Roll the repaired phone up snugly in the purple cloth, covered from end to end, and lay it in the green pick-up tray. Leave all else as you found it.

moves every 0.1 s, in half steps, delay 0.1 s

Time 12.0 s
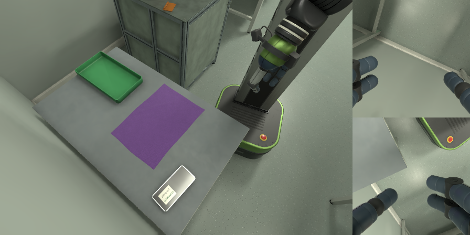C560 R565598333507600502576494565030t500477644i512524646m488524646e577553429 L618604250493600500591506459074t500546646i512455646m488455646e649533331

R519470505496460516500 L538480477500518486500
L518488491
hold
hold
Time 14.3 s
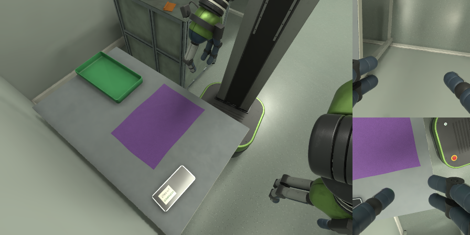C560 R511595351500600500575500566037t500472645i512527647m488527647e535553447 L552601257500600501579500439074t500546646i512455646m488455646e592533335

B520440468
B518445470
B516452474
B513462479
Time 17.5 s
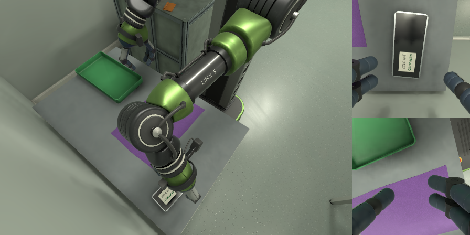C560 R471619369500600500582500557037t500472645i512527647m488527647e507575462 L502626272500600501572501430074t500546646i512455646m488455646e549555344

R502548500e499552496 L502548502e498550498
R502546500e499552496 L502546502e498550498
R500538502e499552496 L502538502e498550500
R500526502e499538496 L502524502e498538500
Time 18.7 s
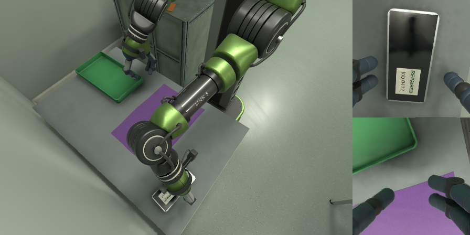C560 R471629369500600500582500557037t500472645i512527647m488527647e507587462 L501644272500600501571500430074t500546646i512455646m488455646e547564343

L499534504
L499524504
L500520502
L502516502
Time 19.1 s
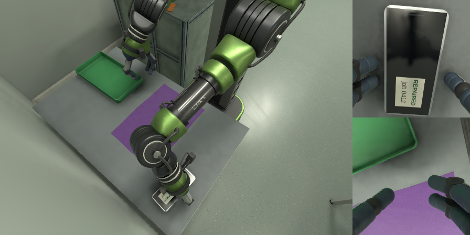C560 R471629369500600500582500557037t500472645i512527647m488527647e507587462 L500650273500600500571500429074t500546646i512455646m488455646e546563342

L502514502
hold
L502508502
Li500500501m500500501
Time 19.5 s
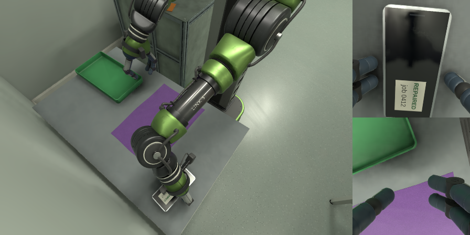C560 R471629370500600500582500557037t500472645i512527647m488527647e507587462 L500651272500600500571500429074t500546645i512455646m488455646e545562341

hold
hold
L502506502t500495500i500505500m500505500
L502502502
hold
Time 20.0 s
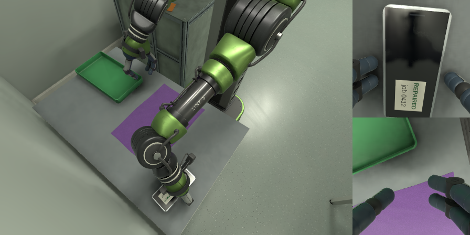C560 R471629369500600500582500557037t500472645i512527647m488527647e507587462 L500651272499600500571501429074t500546645i512455646m488455646e545562341

Lt500495500i500505500m500505500
Lt500495500i500505500m500505500
Lt500495500i500505500m500505500
Lt500495500i500505500m500505500
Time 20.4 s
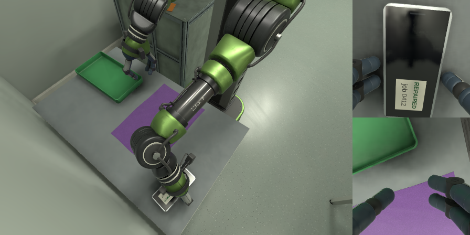C560 R471629369500600500582500557037t500472645i512527647m488527647e507587462 L500651272500600500571500429066t500542645i512459646m488459646e545562341

Lt500495500i500505500m500505500
Lt500495500i500505500m500505500
Lt500501500i500505500m500505500
Lt500501500i500505500m500500501
Lt500495500i500503500m500503500
Lt500489499i500506500m500506500
Lt500485498i500508499m500509499
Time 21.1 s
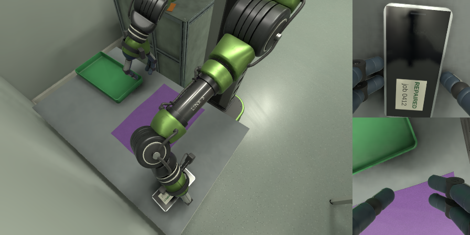C560 R471629369500600500582500557037t500472645i512527647m488527647e507587462 L500650272499600500571500429060t500539645i512462647m488462647e545562341

Li500509499
L504500503i500511499m500511499
L504494503
L503482505m500512498
L501462508500504500500
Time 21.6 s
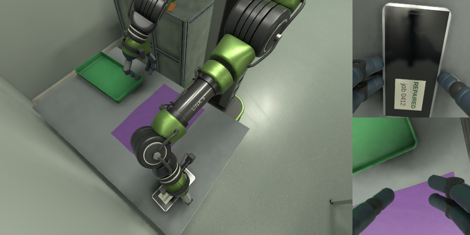C560 R471629369500600500582500557037t500472645i512527647m488527647e507587462 L500650272500600500571501429059t500538645i512462647m488462647e546563342

L497446520500512500500
L494448550500530500500
L492462582500550500500
L490482606500564500500
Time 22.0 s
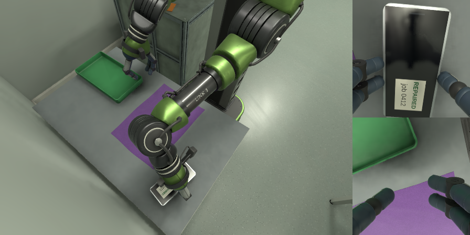C560 R471629369500600500582500557037t500472645i512527647m488527647e507587462 L499642279499600500559501420059t500538645i512462647m488463647e552571351

L489492616500572500500
L488498620500574500500
L488500622500576500500
L488502622500576500500
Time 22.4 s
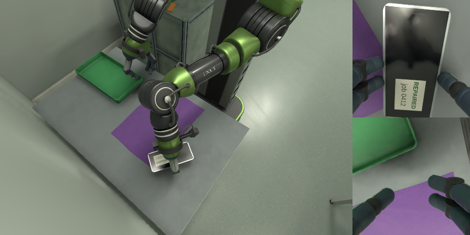C560 R471629369500600500582500557037t500472645i512527647m488527647e507587462 L497641300500600500519500402059t500538645i512462647m488463646e564581367

L488502620500576500500
L488500620500574500500
L486500619502574500500
L487500613502570500500
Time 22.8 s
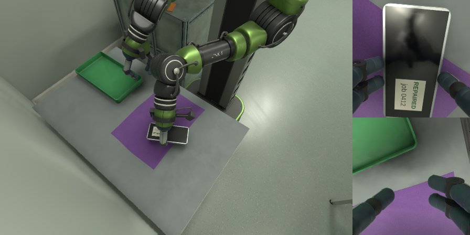C560 R471629369500600500582500557037t500472645i512527647m488527647e507587462 L494642320501600500474500403059t500538645i512462647m488463646e575585378

L488502603502564500500
L491512588502554502500
L493524570502544502500
L497536546502528502500
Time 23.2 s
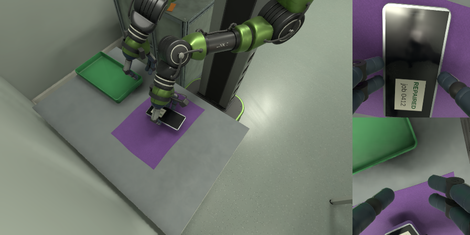C560 R471629369500600500582500557037t500472645i512527647m488527647e507587462 L492643336500600500442500418059t500538645i512462647m488463646e582587382

L498538526500516500500
L500532512
L501524504
L502512502
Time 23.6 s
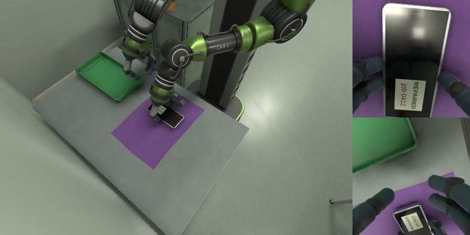C560 R471629369500600500582500557037t500472645i512527647m488527647e507587462 L492650340501600500437500423059t500538645i512462647m488463646e583587383

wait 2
L500500500t500487498m500510499
R502498500500502500500 Lt500492499i500506499m500507499
Lt500499500i500499500m500499500
R502500500 L502498502500498500500t500506500i500495500m500495500
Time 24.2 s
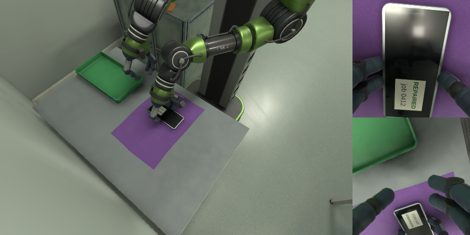C560 R471629369500600500582500557037t500472645i512527647m488527647e506587462 L492650340501600500437500423059t500538645i512462647m488462647e583587383

R508504501500498500500 L502486502t500506500i500495500m500494500
R516508500500496500500 L504472503500500500500t500506500i500495500m500495500
R531516499500492500500 L520450501500500502500t500503500i500498500
R541522494500490500500 L542440502500496500500t500501500m500499500
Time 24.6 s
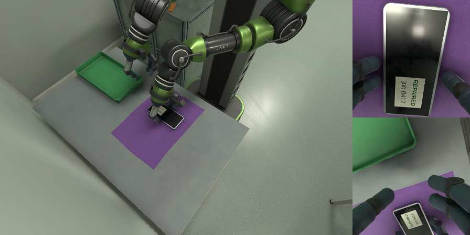C560 R472630369500600500582499558037t500472645i512527647m488527647e506587462 L492648340501600500437501422071t500545645i512457647m488457647e584587383

R554530492500488500500 L576450503500490500500
R560534491500486500500 L602470505500486500500
R560536493498486500500 L614490507500484500500
R555532494498488500500 L608496506500484500500
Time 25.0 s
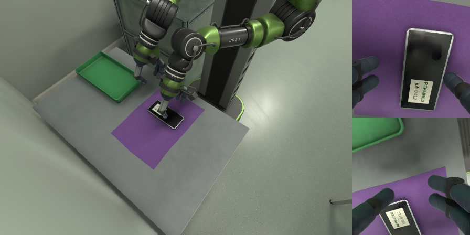C560 R481635368500600501577499564037t500472645i512527647m488527647e506587464 L505640340500600500442500419072t500545645i512456647m488456647e597587388

R541524496498490500500 L584498505500488500500
R529516496500494500500 L558500503500492500500
R514510498 L530500503
hold
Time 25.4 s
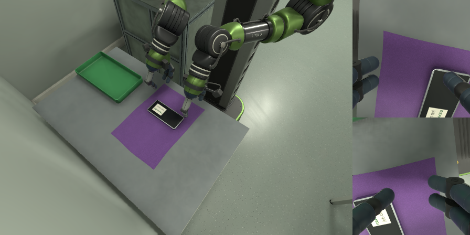C560 R488639367500600500574500568037t500472645i512527647m488527647e505587465 L519640341499600500447500415072t500545645i512456647m488456647e606585393

R502500500
hold
hold
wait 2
R502498502
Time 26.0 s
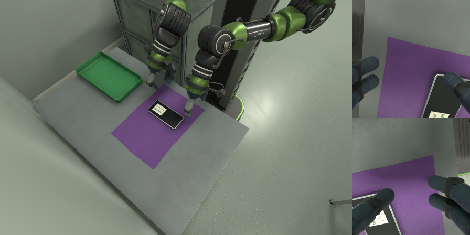C560 R489640367500600500574500568037t500472645i512527647m488527647e505587465 L519640341500600500448500415072t500545645i512456647m488456647e607585393

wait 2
R499518506500498500500t500498500i500501500m500501500 L506518501t500491500i500508500m500508500
R497536510500496500500 L510536500500502500500t500488500i500512500m500512500
R494546513500494500500t500499500 L512546500500504500500t500488500i500512500m500512500
R495542509 L510542500t500497500i500502500m500502500
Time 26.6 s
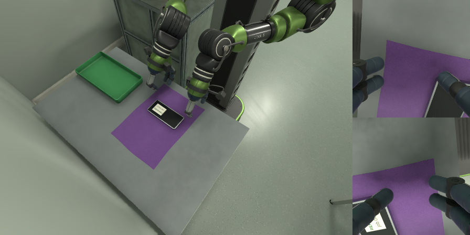C560 R488644368500600500572500569040t500471645i512528647m488528647e505586466 L520645341500600501447500415052t500535645i512466647m488466647e607585394

R497532508498496500500 L506532501498504500500t500496499i500503499m500503499
R499524506 L504524501t500497500i500504500m500503500
R501518504 L504518501t500495500m500505500
R500516502 L504514503i500504500m500504500
